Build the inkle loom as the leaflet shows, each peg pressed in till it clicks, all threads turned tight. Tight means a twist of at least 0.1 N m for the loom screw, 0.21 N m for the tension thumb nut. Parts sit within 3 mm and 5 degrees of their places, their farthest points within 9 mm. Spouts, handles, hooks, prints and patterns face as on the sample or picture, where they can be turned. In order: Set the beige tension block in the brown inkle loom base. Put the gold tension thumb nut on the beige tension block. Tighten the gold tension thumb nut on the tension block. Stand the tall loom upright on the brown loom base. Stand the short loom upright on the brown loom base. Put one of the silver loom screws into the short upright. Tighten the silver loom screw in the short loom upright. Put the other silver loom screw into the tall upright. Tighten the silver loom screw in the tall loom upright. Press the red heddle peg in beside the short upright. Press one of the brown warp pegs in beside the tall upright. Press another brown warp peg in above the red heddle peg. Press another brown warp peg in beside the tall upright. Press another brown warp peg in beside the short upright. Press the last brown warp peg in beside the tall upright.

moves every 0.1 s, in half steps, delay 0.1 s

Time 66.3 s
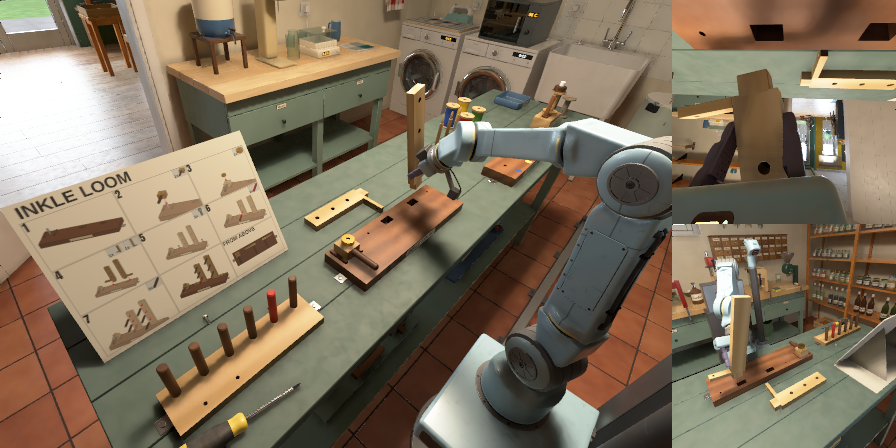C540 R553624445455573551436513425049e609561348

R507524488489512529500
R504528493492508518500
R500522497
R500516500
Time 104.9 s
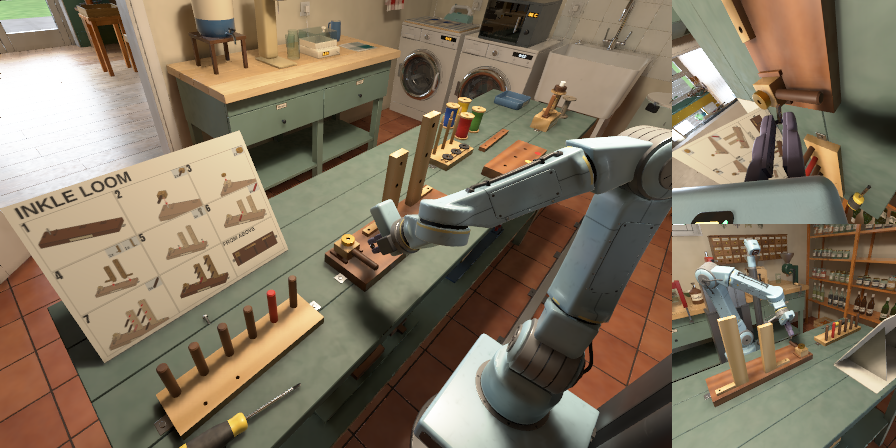C540 R524630385455577546536563431009e624566369

R510496543474544525500
R506498544474544525500
R503498547475544526500
R500500544475544526500e499496493
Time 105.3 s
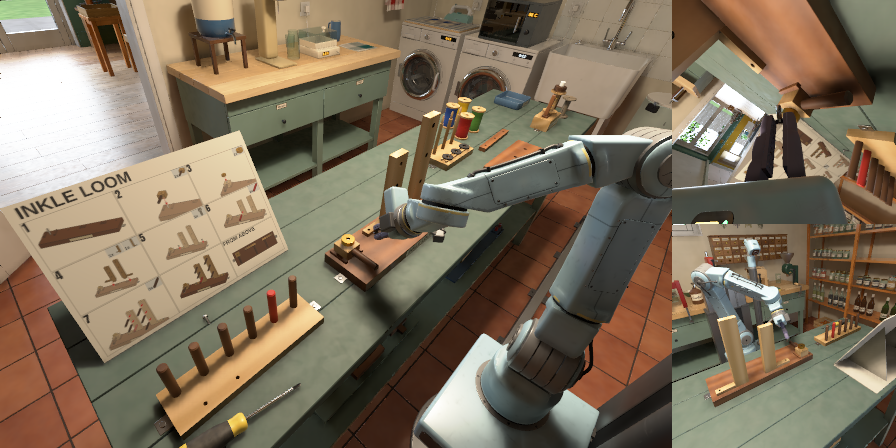C540 R526629394455577545498550413009e626566370

R500504544475544526500
R497508541475544526500
R496510539475544526500
R495512535475544526500
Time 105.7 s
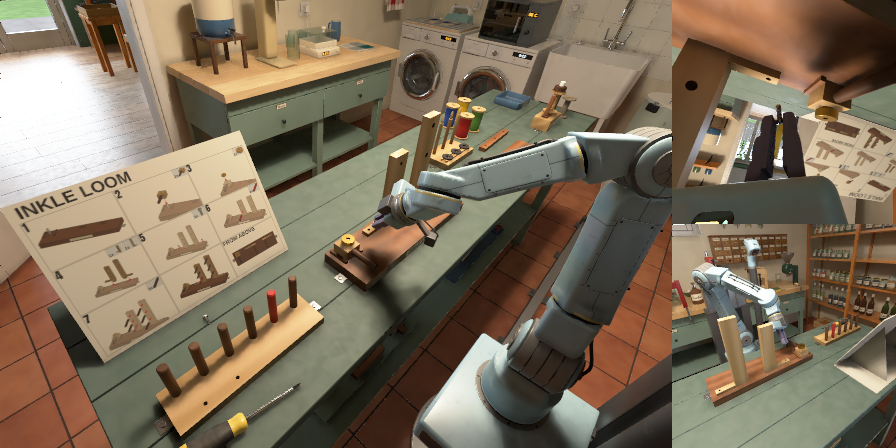C540 R525630404455577545461529412009e624565369

R495516532475544526500
R493522528478538521500
R495528521482528516500
R497528511490516510500
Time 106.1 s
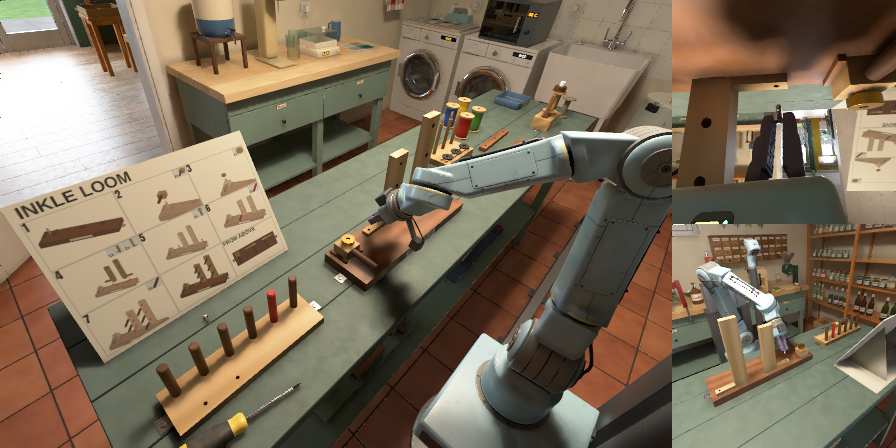C540 R524634410455577545434505425009e619564366

R501524504
R500518500
R500510500
R500506500
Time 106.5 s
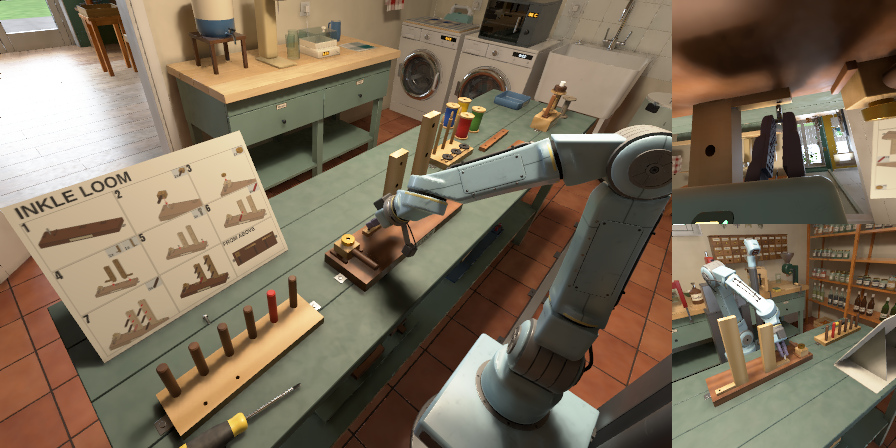C540 R524639411455577545430501428009e616564365

R501504501
hold
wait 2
R500500500501500501500
R499496499500498503500
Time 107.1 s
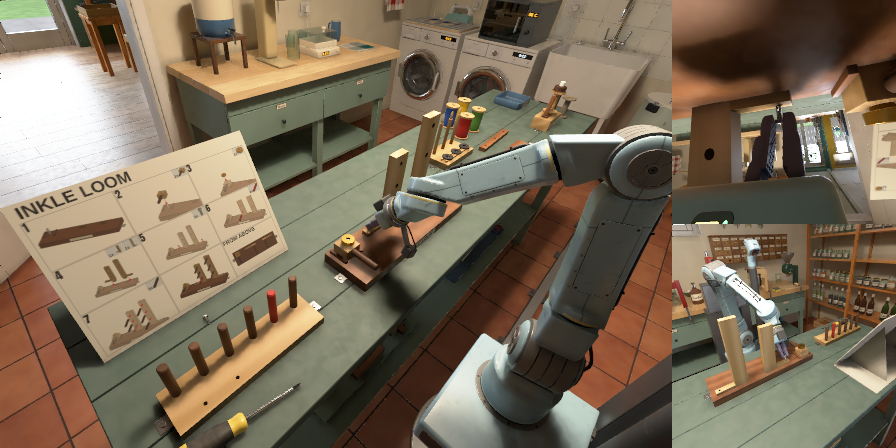C540 R524639411455577545430501428009e616564364

hold
R500502500
R499506499
R500506500
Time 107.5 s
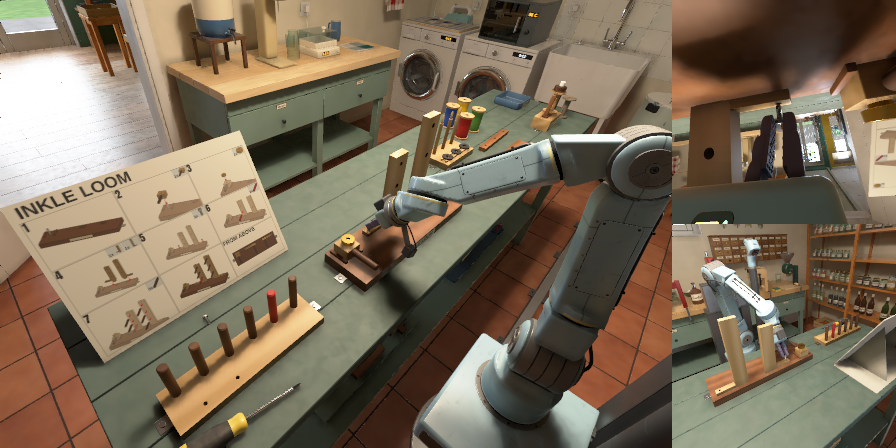C540 R524639411454577544431500428009e616564364

R503508500
R501510501
hold
hold
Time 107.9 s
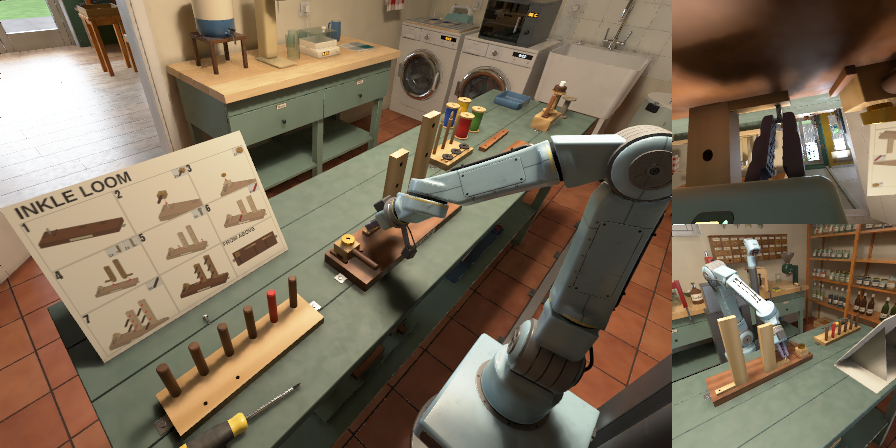C540 R523639411453576545431500427009e615563364

R503510500
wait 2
R503508500
R503504500
R503500500
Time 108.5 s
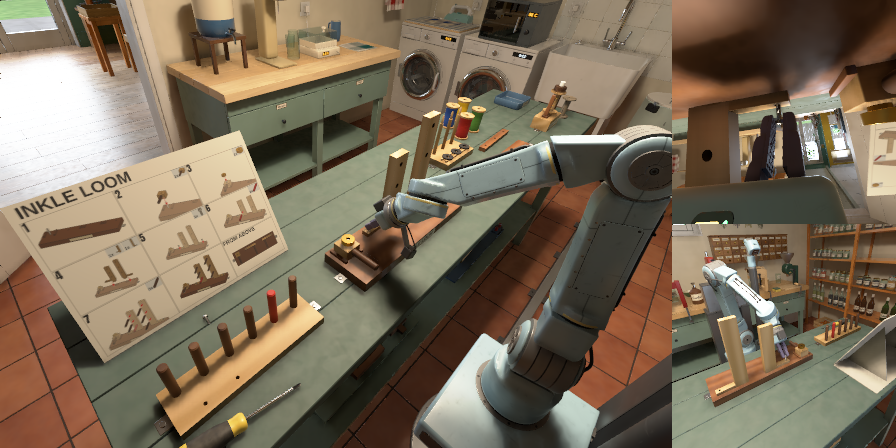C540 R523639411453576545431500427009e616564364

R501498499
R500496500
R500494500
hold
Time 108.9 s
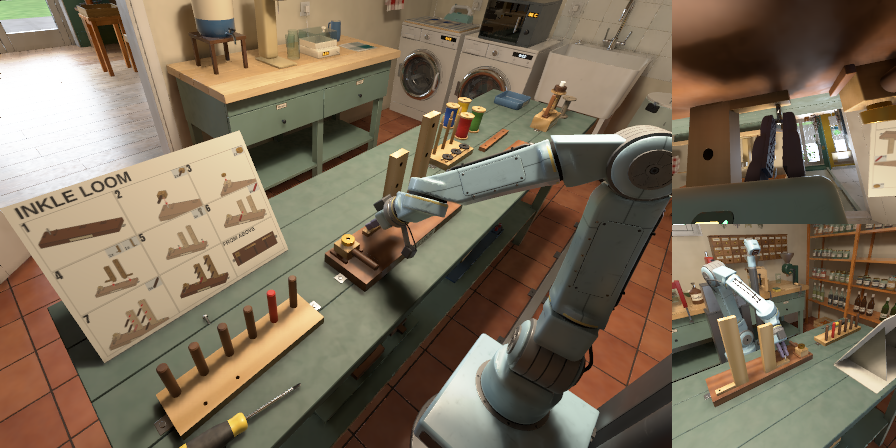C540 R524639411454577544431500428009e617564365

hold
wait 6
R501500499
R502502496499500499500
R502506496
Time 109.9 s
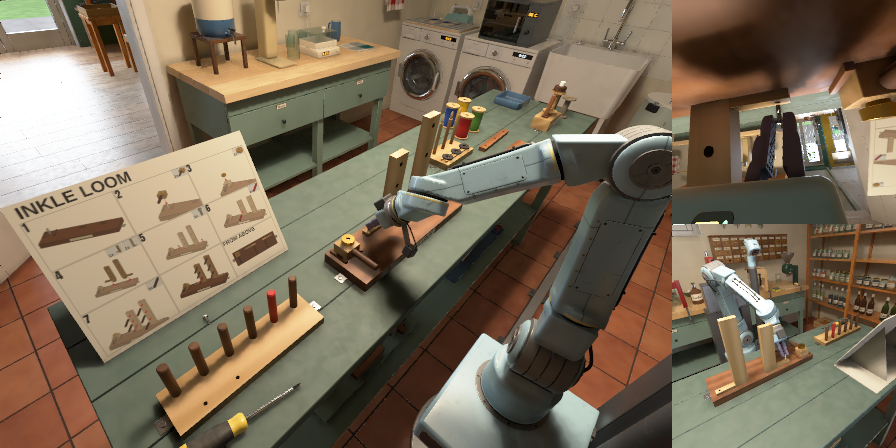C540 R524639411454577544431500428009e617564365

R500508500
R500506500
R500506500
hold
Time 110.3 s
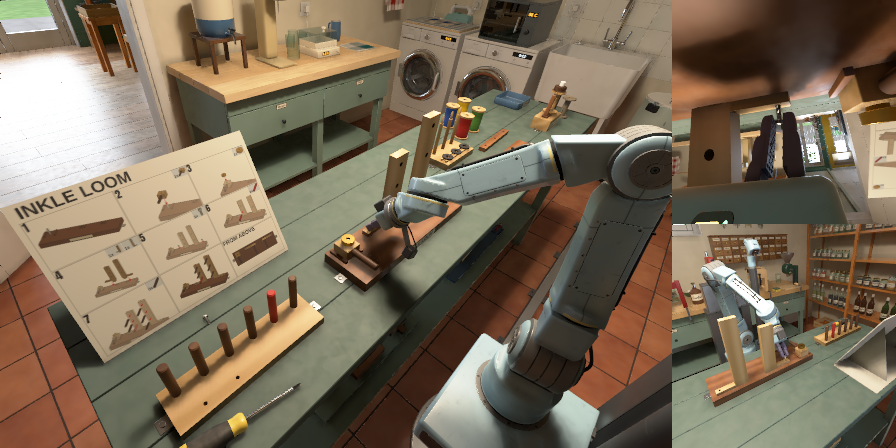C540 R524639411454577544431500428009e616564364

hold
R500504500
R500502500
R500498500
R500494500
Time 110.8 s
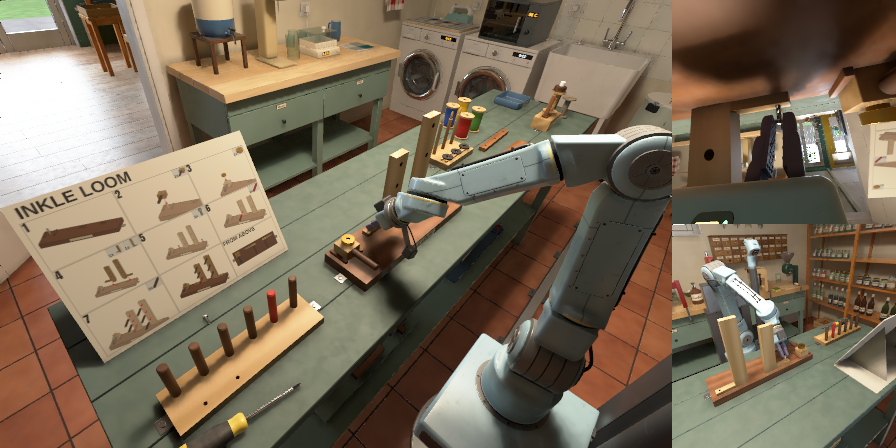C540 R524639411454577544431500428009e616564365

R500492500
R500494500
hold
R500498500
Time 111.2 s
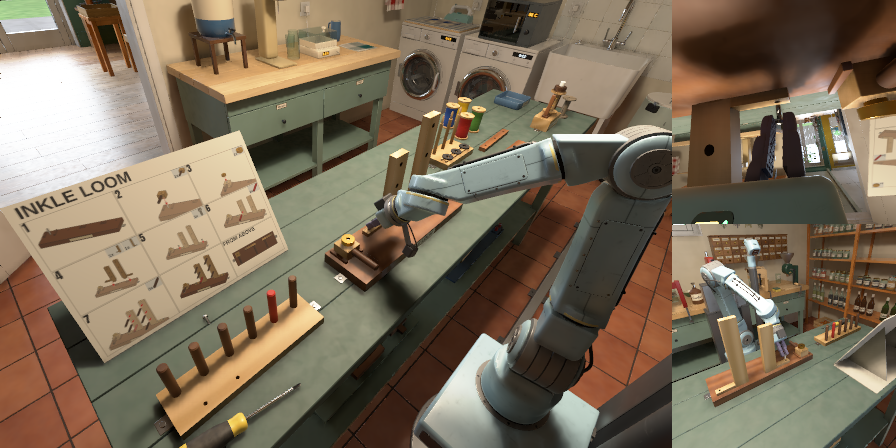C540 R524638411454577544431500428009e617564365

hold
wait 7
R497504503499500501500
R496508507
R497508506
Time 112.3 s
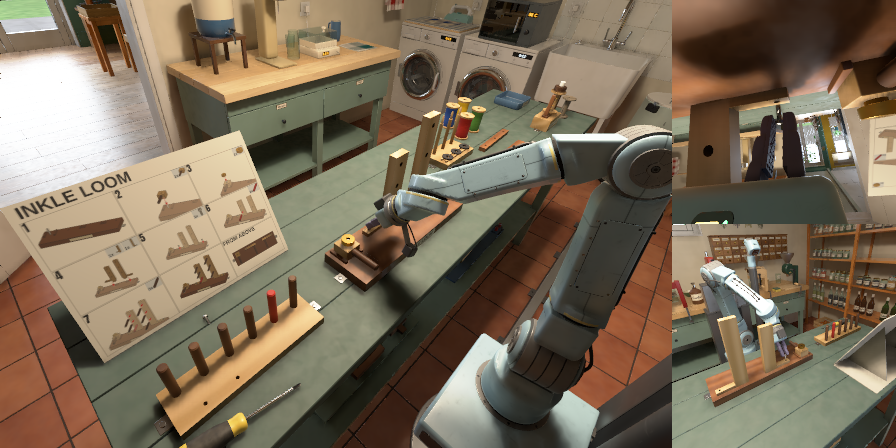C540 R523639411454577543431499428009e617564366

R499506501
R500506500
R500506500
hold
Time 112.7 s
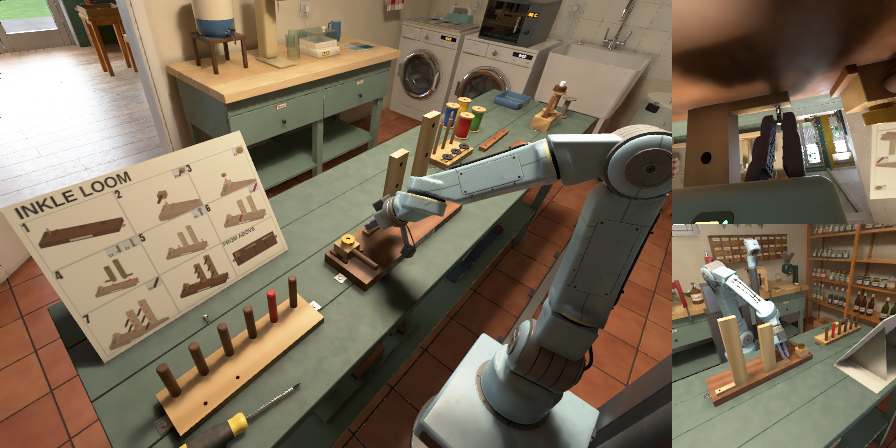C540 R523640412454577543431499428009e616564365

R500502500
hold
hold
R500504500
R500508500
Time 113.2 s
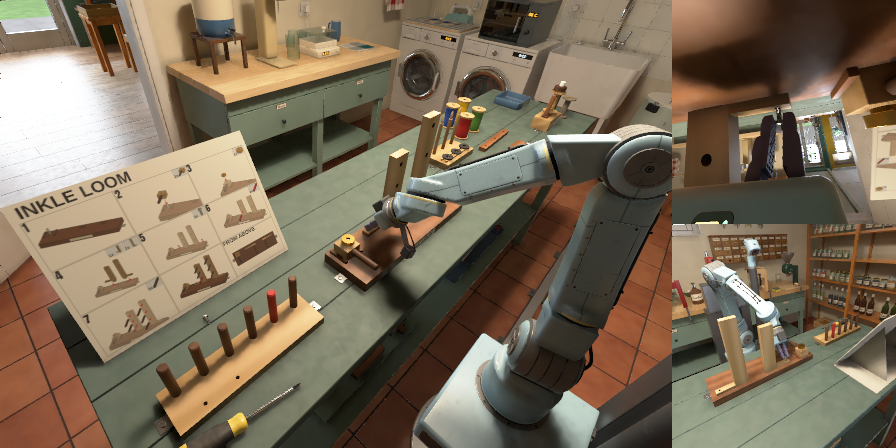C540 R523641412454577543431499428009e615564365

R500508500
hold
hold
hold
R500500500500500500510
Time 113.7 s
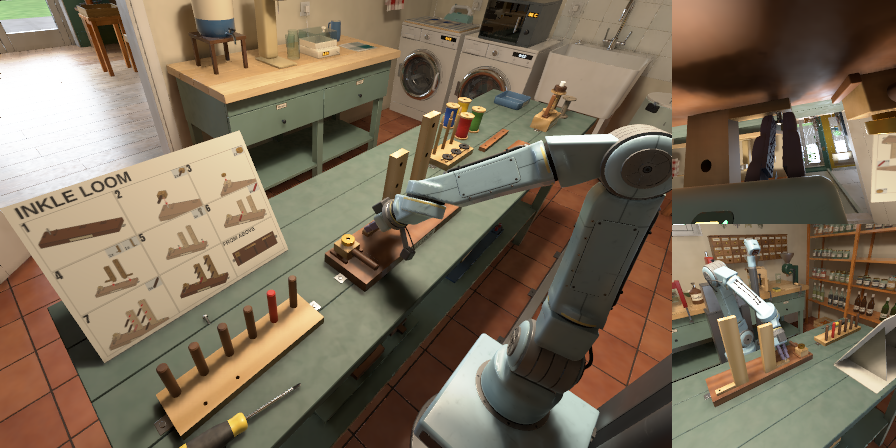C540 R523642412454577543431499428009e614564365

R500500500500500500508
hold
hold
R500498500492508497500
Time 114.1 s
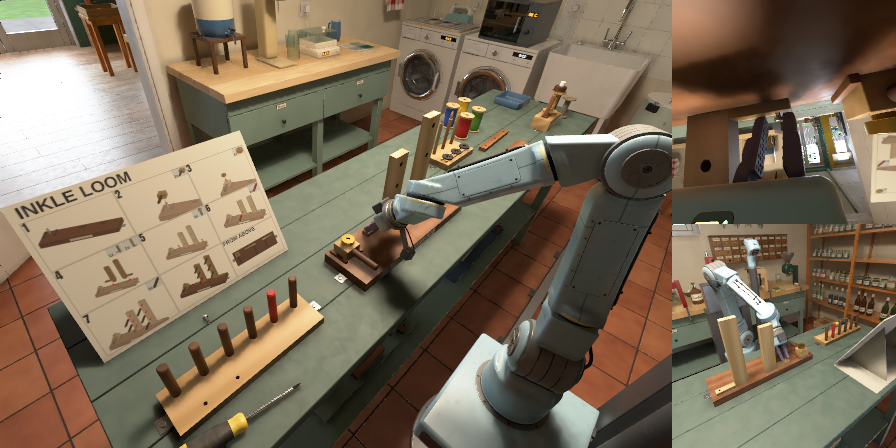C540 R523642412454577543431499428017e614564365

R499498501473524492500
R497500503458538487500
R496502501451546480500
R497502500451550477500
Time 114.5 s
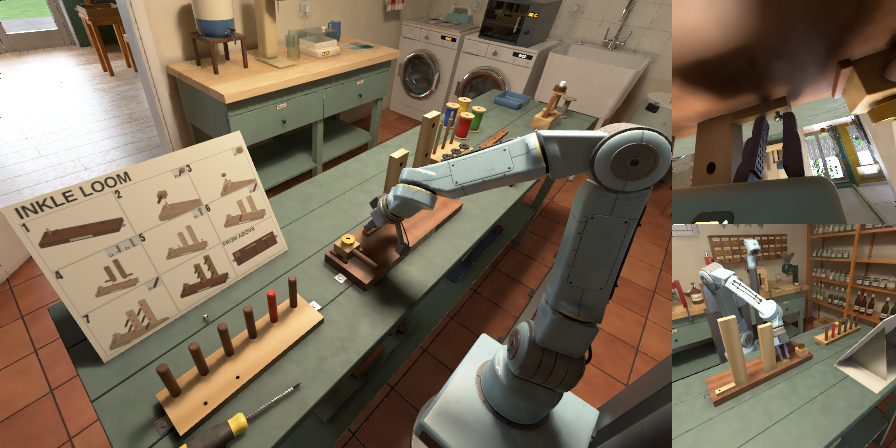C540 R523641412467589533417490445017e612567377

R496502501456554473500e450528561
R496500501463550475500
R496502501474536478500
R500502500483524485500
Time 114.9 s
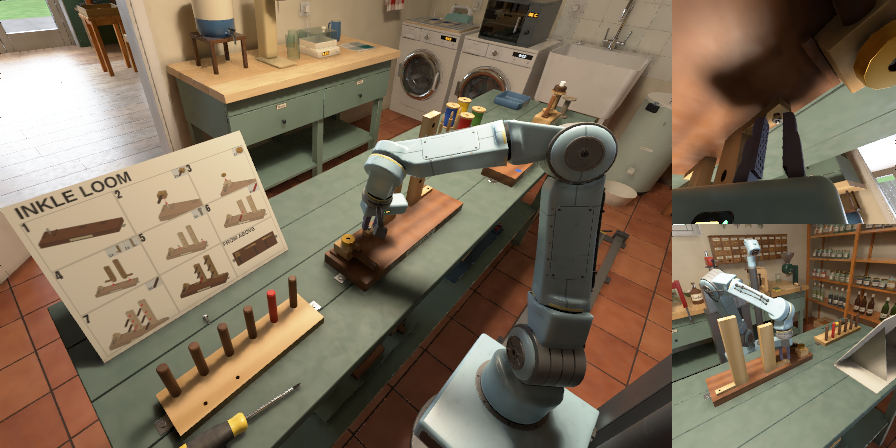C540 R522642412492599510402494481017e601573387

R499502501490518490500
R501500501493512493500
R500500500496506496500
R501500501497504497500
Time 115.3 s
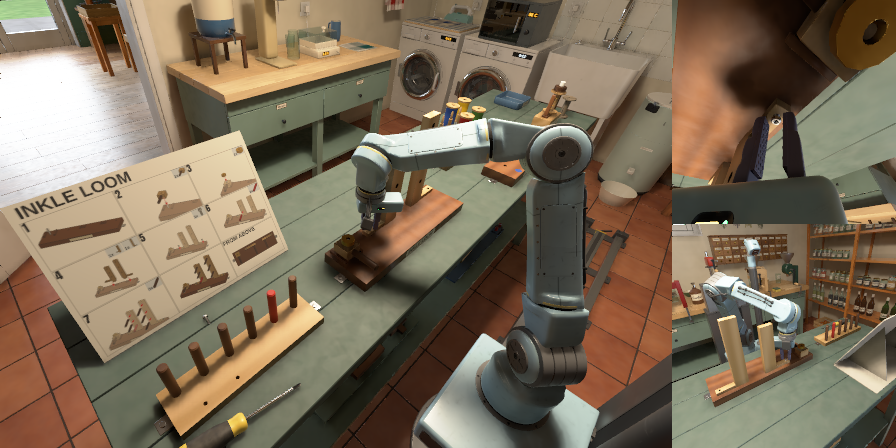C540 R522642412501600503400501493017e598574390

hold
hold
hold
hold
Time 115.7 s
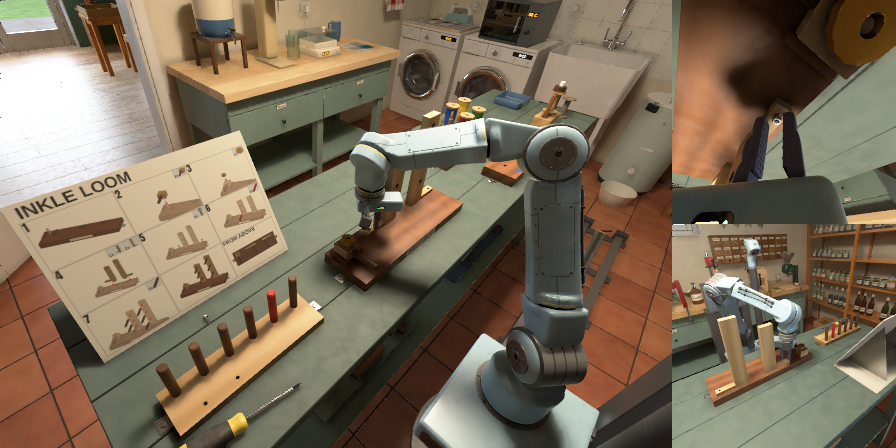C540 R522642412502600502400502494017e598575390

hold
R501504501501500499500
R504506502501508499482
R503504503503546500500
R503500503504586502500e492492483
R501500504503604503500
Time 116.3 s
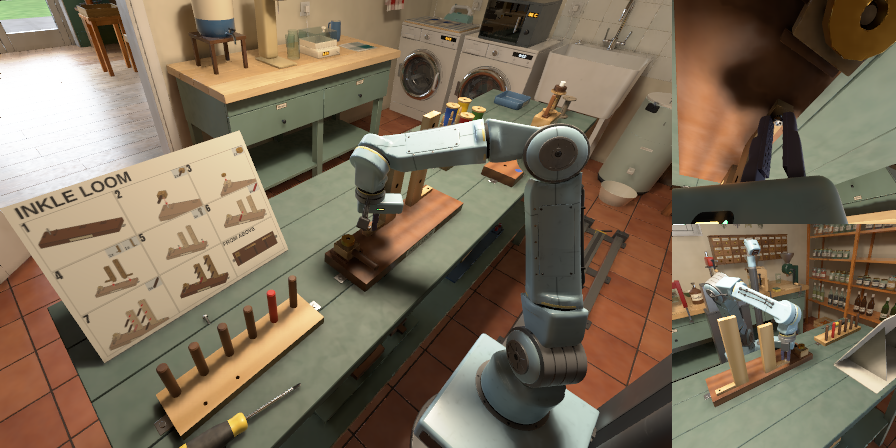C540 R523643413503600503402502518010e597574388

R501500504503606503500
R503500503506606503500e491490476
R503500503506608503500
R504500502504608504500
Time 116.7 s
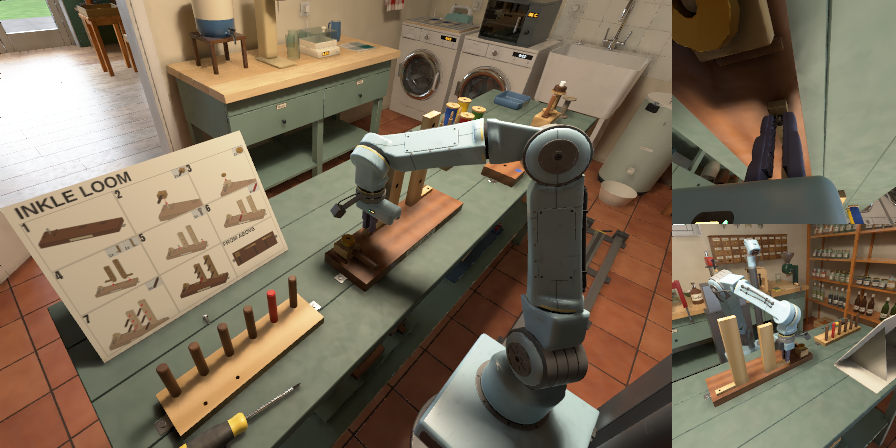C540 R523643414503600503444499583009e595572382

R503500500504606504500
R503500500504606504500e495492480
R504500499506600503500
R503498500504576502500
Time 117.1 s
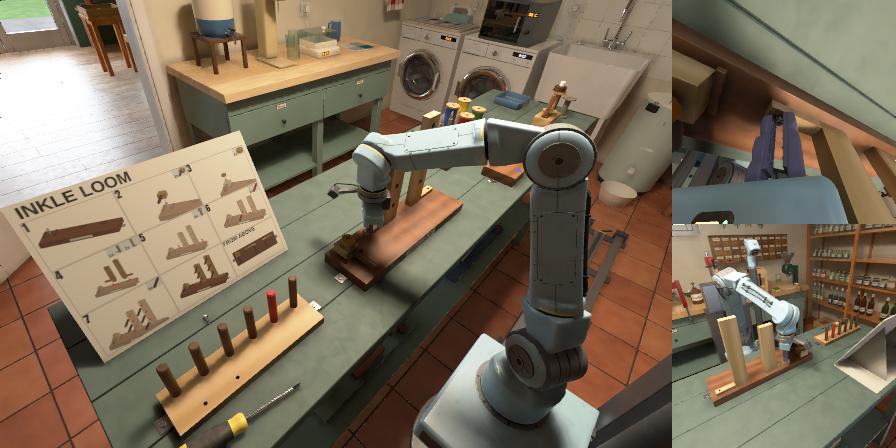C540 R524643414503600502520497598009e593570378

R501500499501550501500
R500500500501524501500
hold
hold
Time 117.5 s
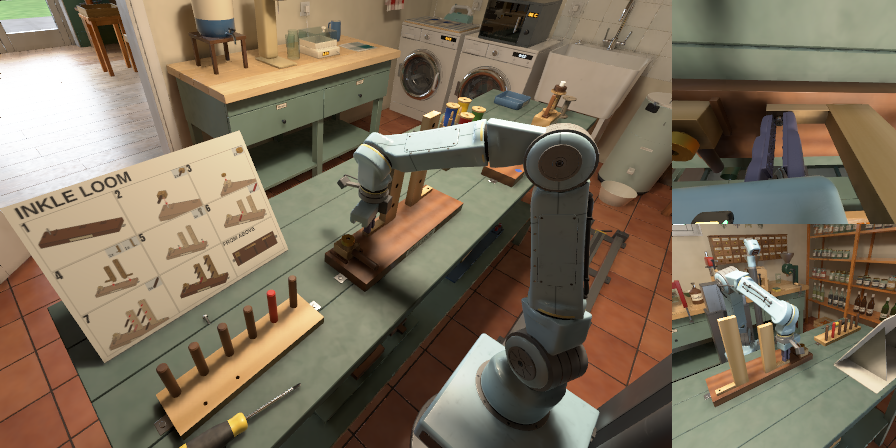C540 R525643414503600503550496586009e593569376

R499500501499456499510e507504513
R496500501497410497507
R494500503496394498500
R493500501496394498500e508510526
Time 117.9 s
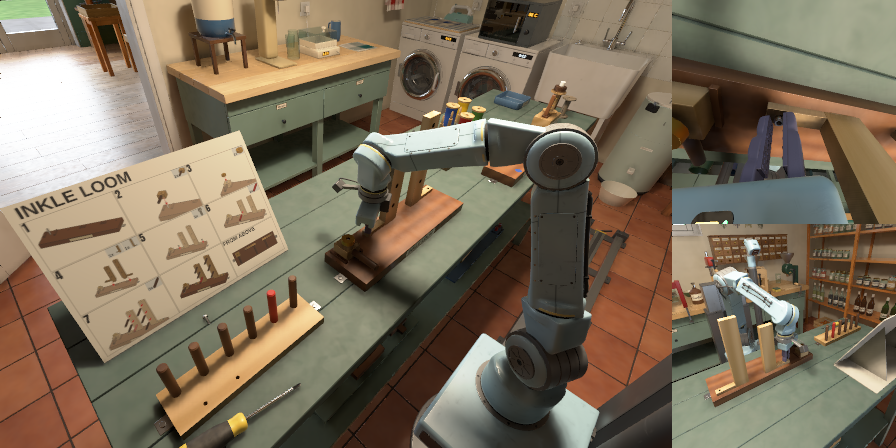C540 R524643414503600503511497599016e594570379

R493500501494392497500
R494500500496394496500
R493500496497392497500e508510526
R496502496497394497500e512510527
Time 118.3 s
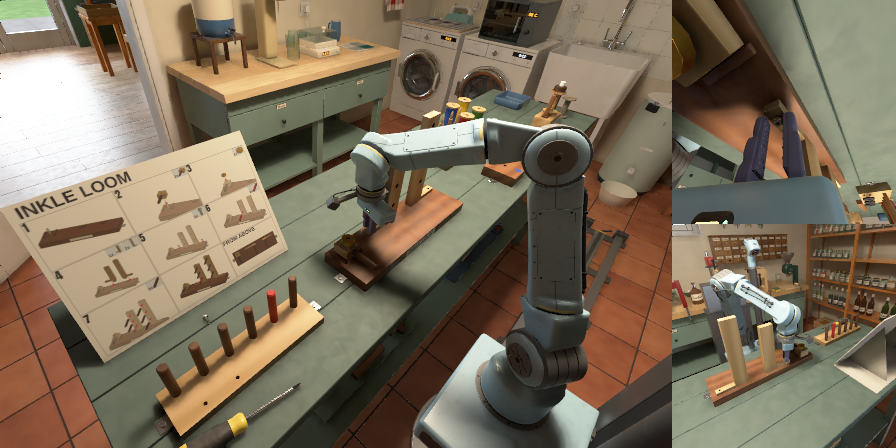C540 R523643414503600503435500576016e595572385

R499502496494394497500
R499500493494396497500
R502500496499424499500e509508516
R503500497499460499483
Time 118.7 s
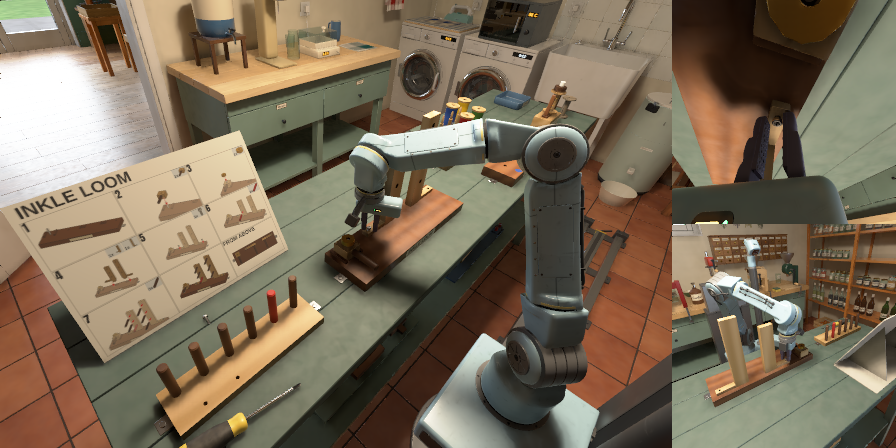C540 R522643413503600502401502511016e598574389

R501500501500520500500
R500500503504578502500
R501500504506604503500e491488476
R503500503504608504500
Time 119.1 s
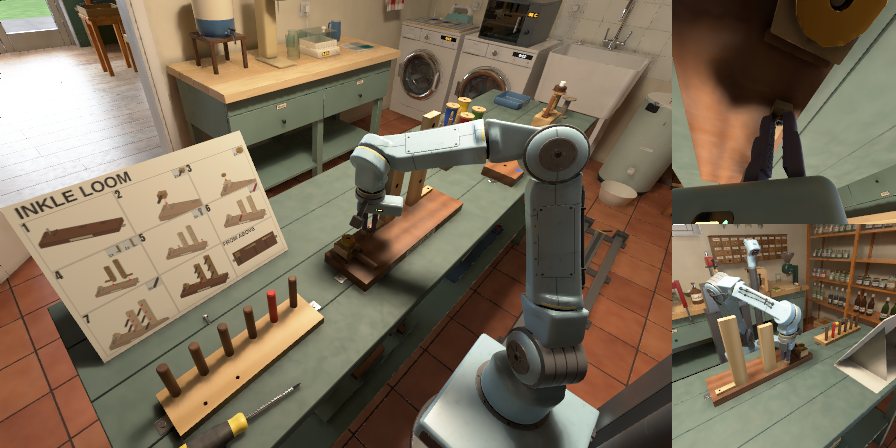C540 R523643413503600503407502537010e596573386

R503500503503606503500
R501500501503606503500e491492478
R503500500506608503500
R503500500506606503500
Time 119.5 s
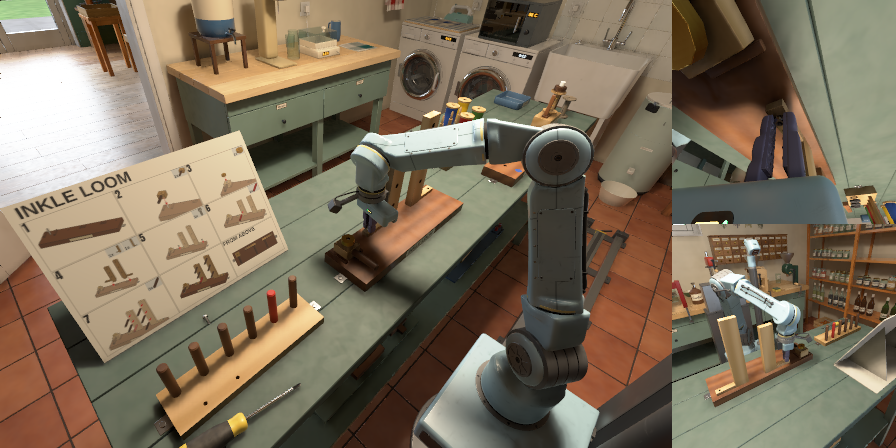C540 R524643414503600502462499592009e594571381

R503500500504606504500e495492480
R504500499504602504500
R501500499503578503500
R501500499503540500510
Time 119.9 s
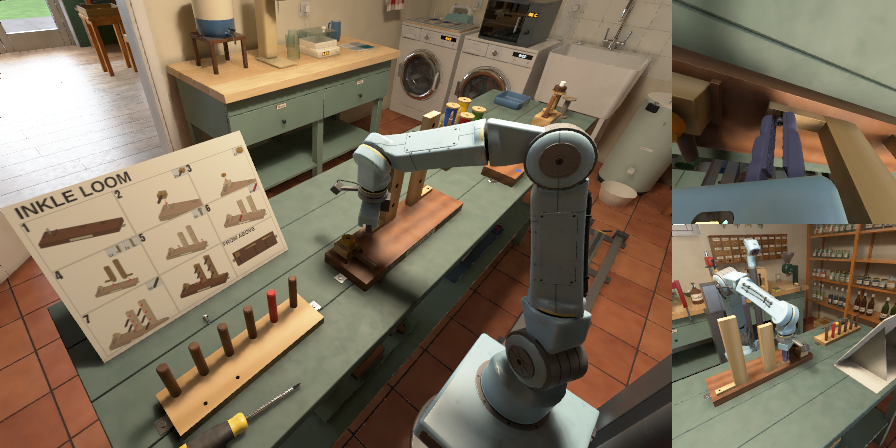C540 R524643414503600502536497593009e593569377

R499500501500480500507
R496500501499424499500e508506517
R494500503496396498500
R493500501494392497500
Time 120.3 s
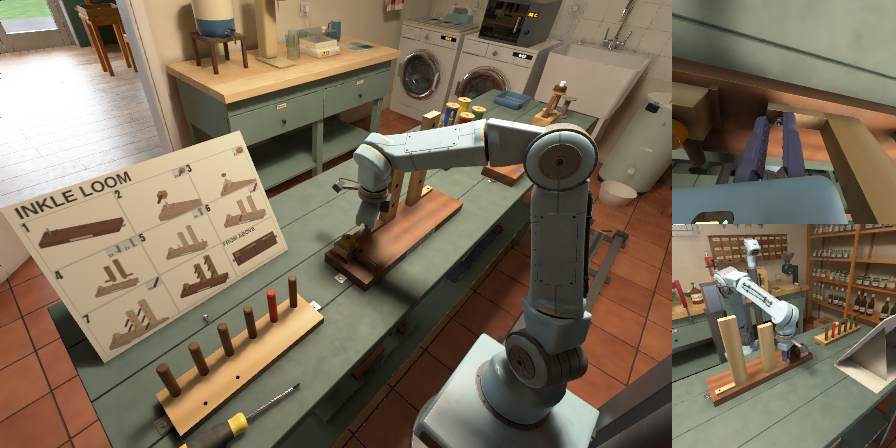C540 R524643414503600503511497599017e594570379

R493500501496392496500e506510527
R493500498497392497500
R496500498496394498500
R496500496497394497500e510512526
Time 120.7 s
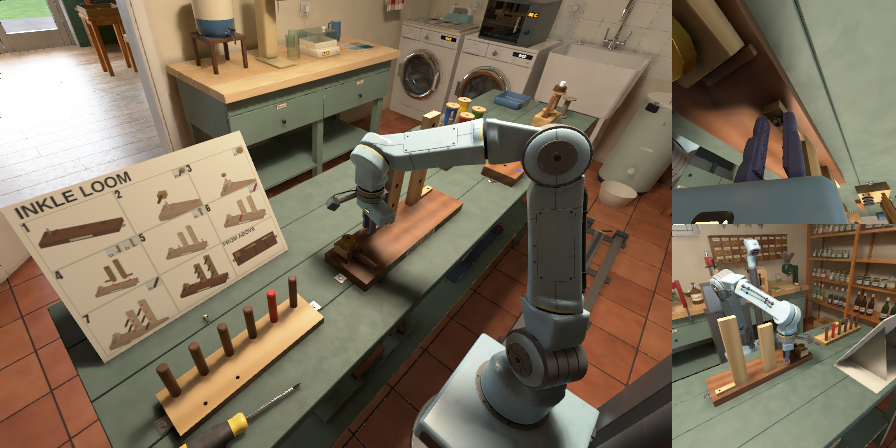C540 R523643414502600503436499577017e595572384

R497500494496392496500
R500500494496398496500
R500500494496422498500
R503502497499458499483e507504513
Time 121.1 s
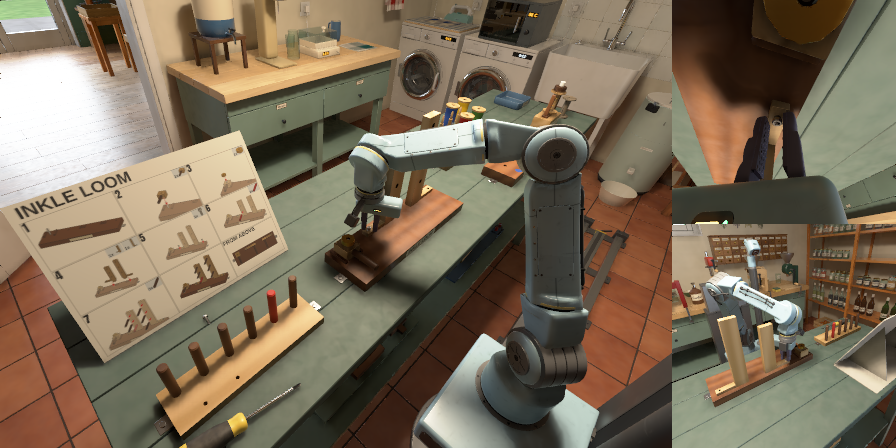C540 R522643413503600503401502511017e597574389

R501500501501520501500
R501500504503578503500
R501500501504604502500e491490476
R501500501504608502500
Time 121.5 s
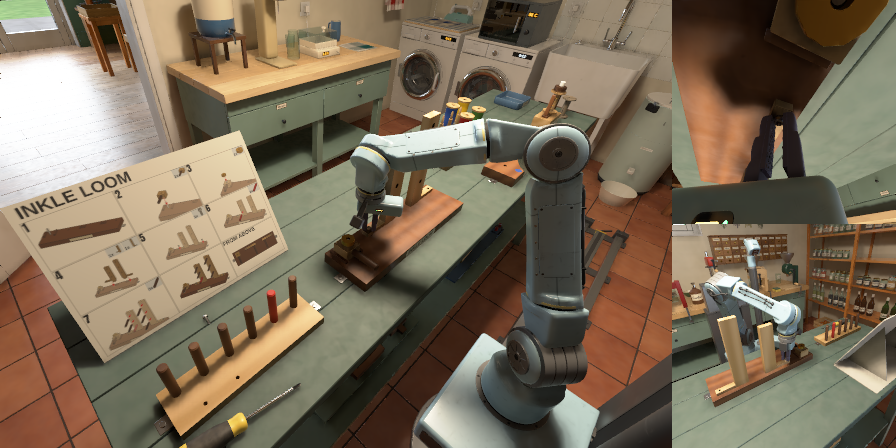C540 R523643413503600503407501536010e596573386

R501500501504606504500
R501500501504606504500e492490477
R503500500504608504500
R503500500504606504500
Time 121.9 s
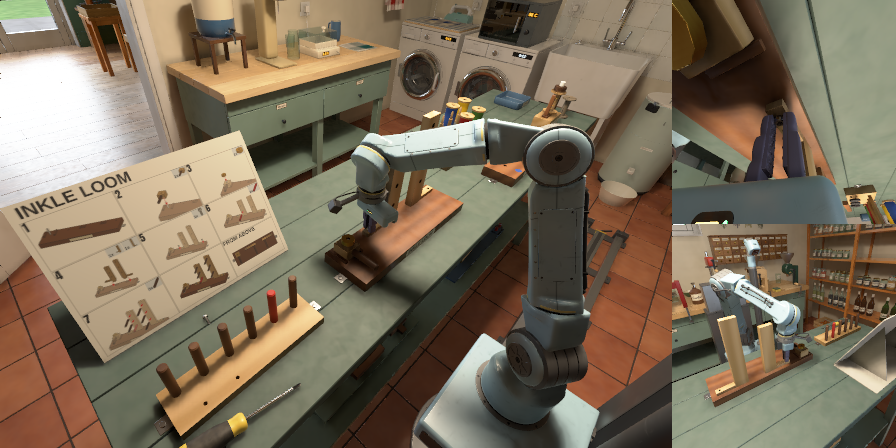C540 R524643414503600503461499592009e594571381

R503500500504608504500e494492479
R501500499503604503500
R501500499504578502500
R500500500504540502510
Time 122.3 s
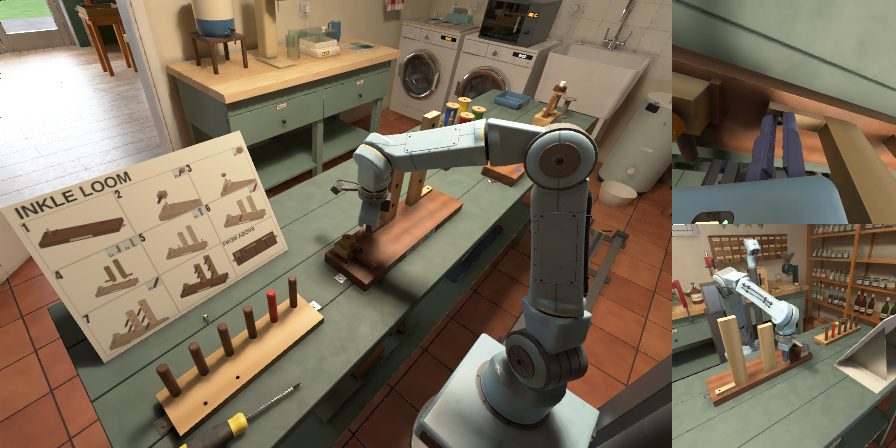C540 R525643414503600502537497593009e593569377

R499500501500478500508
R496500501496422498500e508506520
R494500503496396498500
R493500501496392498500
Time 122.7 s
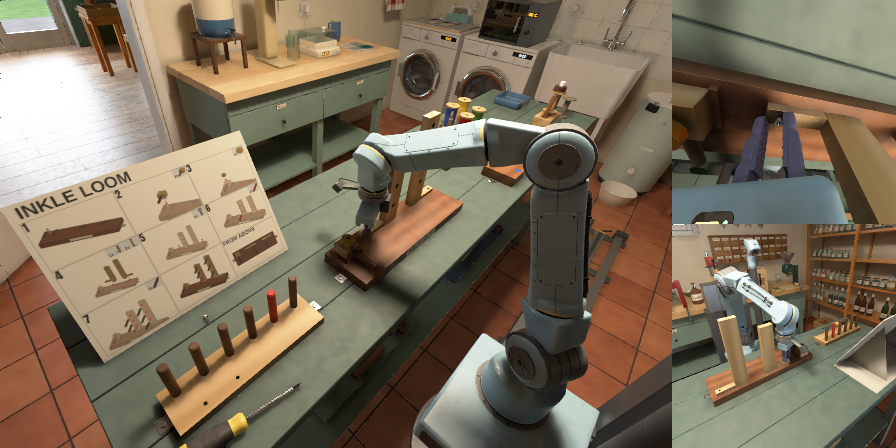C540 R524643414503600502511497599017e594570379

R494500500497392497500e508512526
R494500500497392497500
R494500497496392496500
R495500494496394496500e508510529
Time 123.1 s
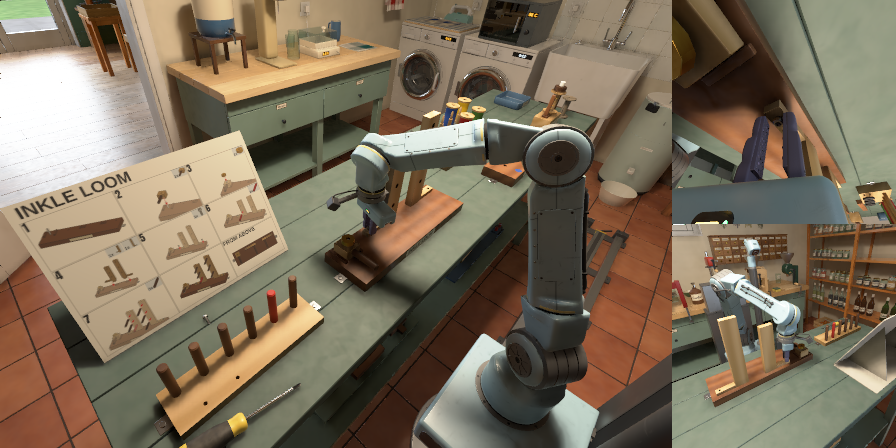C540 R523643414502600503436499576017e595572384

R497500494494392497500e512512530
R500502497496400498500
R500500494499422499500
R502500496499458499483
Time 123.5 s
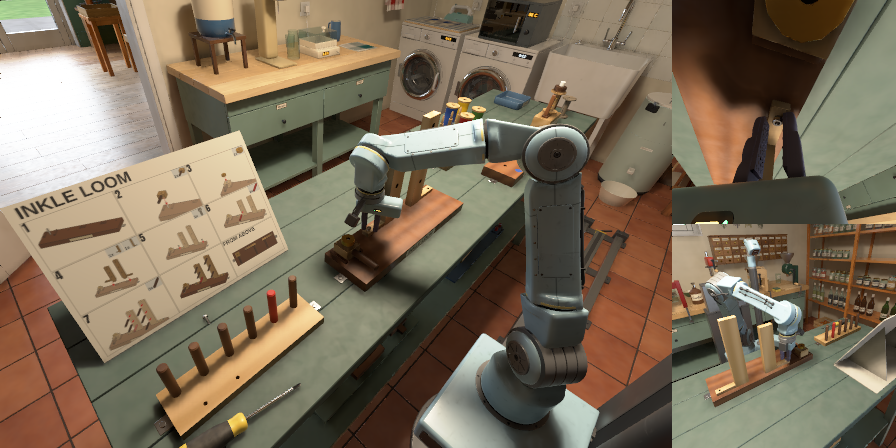C540 R522643413502600503401502511017e597574389

R503500500500520500500e500500500
R503500506503578500500
R501500504504602502500
R501500504506610503500e491488476
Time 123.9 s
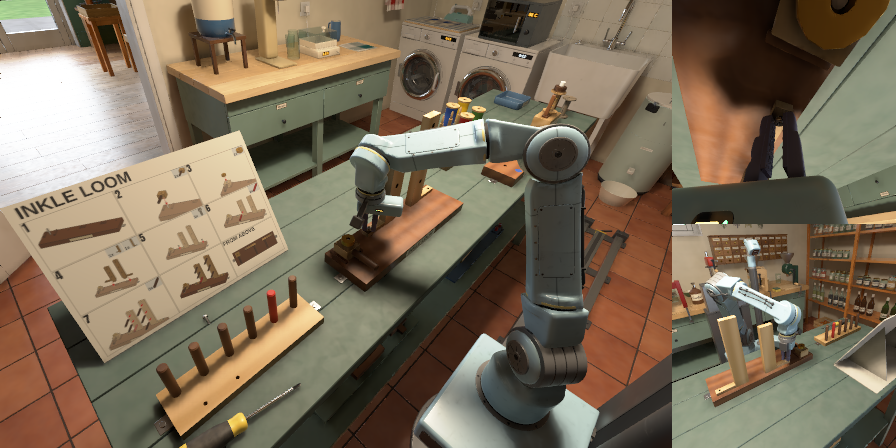C540 R523643413503600502407502536010e596573386

R503500503504608504500
R503500503504606504500
R504500502506606503500e492492477
R504500502506608503500
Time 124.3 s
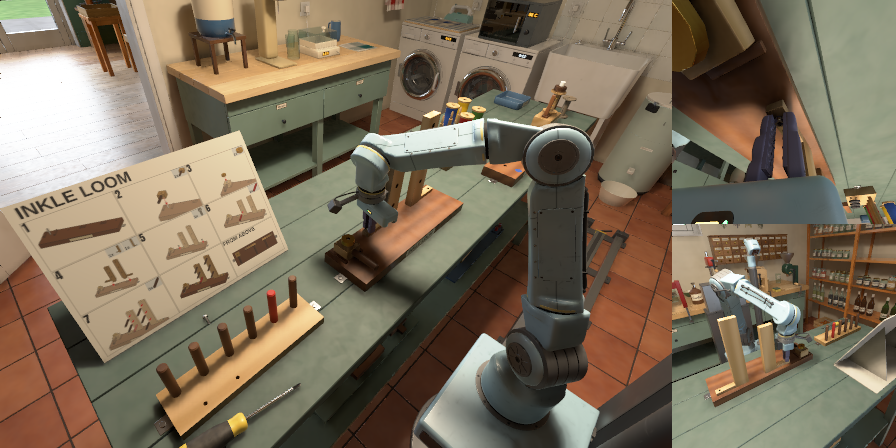C540 R523643414503600503461499592009e594571381

R506500500504608504500
R504500499504602504500
R504500499503578503500
R503500497503548500500
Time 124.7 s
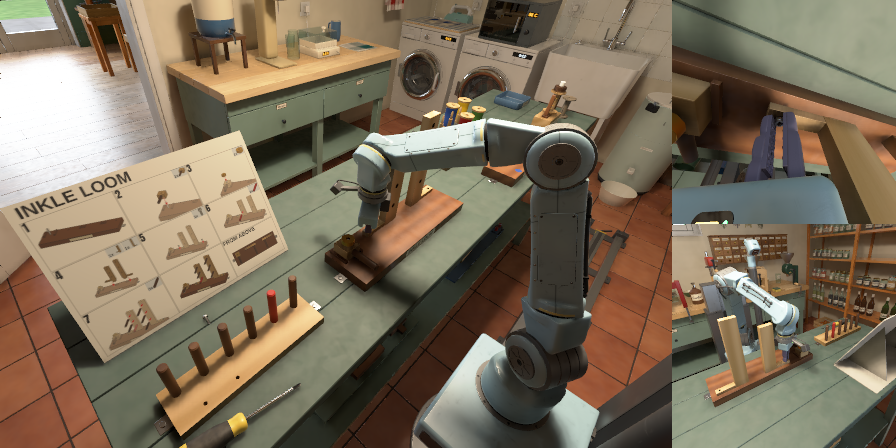C540 R524643414502600503536497593009e593569377

R501500499501524499500
R501500499500508500500
hold
hold
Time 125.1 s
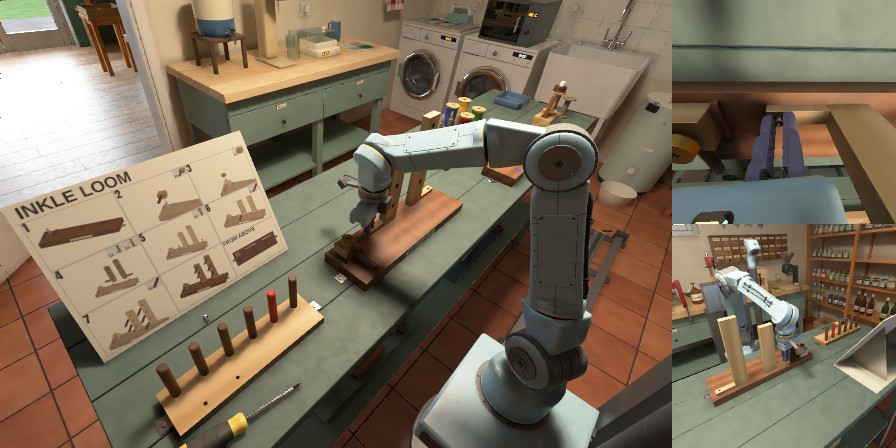C540 R524643414502600503551496586009e592569376

R497500500499454499510e507504516
R496500501497410497507
R494500503494392497500
R494500503494390497500e508510526
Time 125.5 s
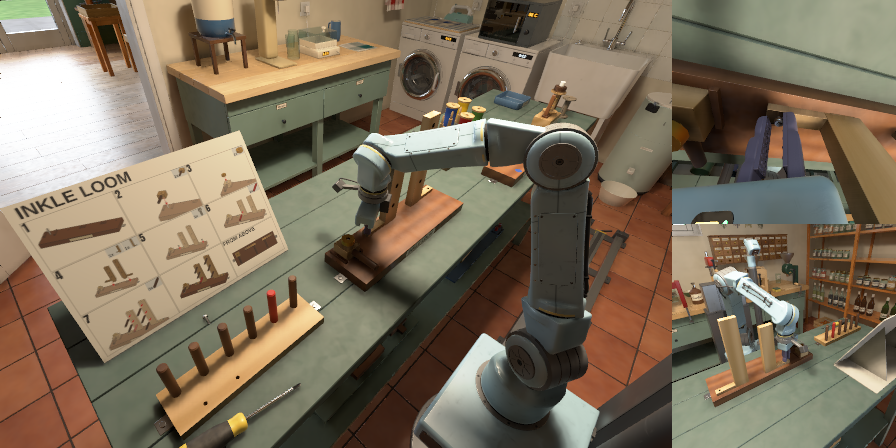C540 R524643414503600503511497599017e594570379

R493500501496390498500
R493500498497392497500e509512527
R496500496496392496500
R497502497496394496500
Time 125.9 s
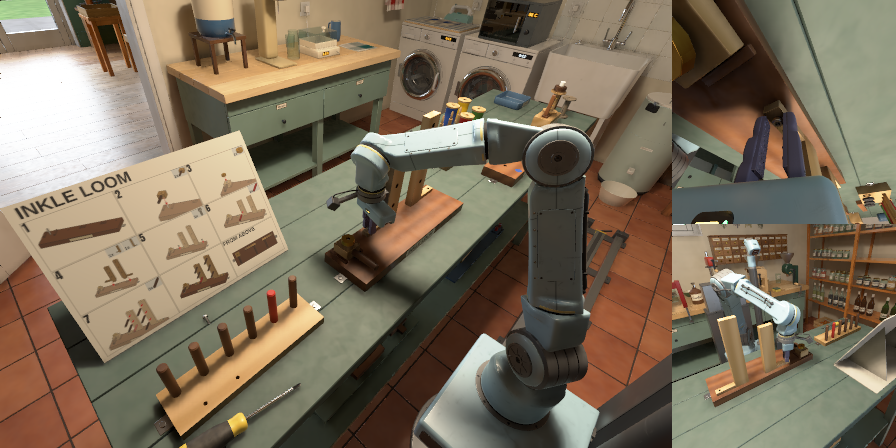C540 R523643414503600503435500576017e595573385

R497500494497394497500e509510524
R497500494496398498500
R502500496496420498500
R502500496499460499483
